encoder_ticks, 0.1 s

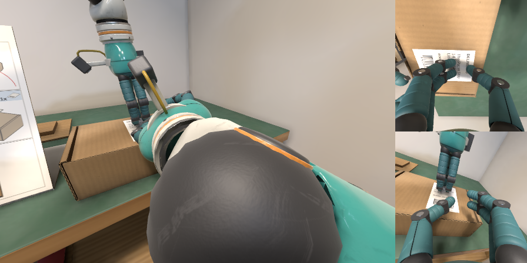R joints 27 20 -51 128 -46 -78 122, 466 -63 970, 99 -1 -12, 5 -90 43, 22, tips 0 -20 145, 12 19 147, -12 19 146. L joints 106 25 -91 58 108 -75 -117, 564 -14 943, 1 -9 -100, 98 19 0, 18, tips 0 18 145, 12 -18 147, -12 -16 146. Torso joints 474. Base. Head -20 25. Camera 194 -31 1060, 85 -31 -42, -34 -94 0
2358,2273,1472,3500,1520,1159,3441,22,0,-20,145,12,19,147,-12,19,146,3252,2330,1016,2703,3272,1192,714,18,0,18,145,12,-18,147,-12,-16,146,474,0,0,2048,1824,2333

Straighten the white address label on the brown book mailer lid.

2355,2271,1470,3506,1516,1156,3438,22,0,-20,145,12,19,147,-12,19,146,3249,2329,1014,2702,3272,1194,713,3,0,8,142,12,-10,145,-12,-10,144,474,0,0,2048,1824,2333
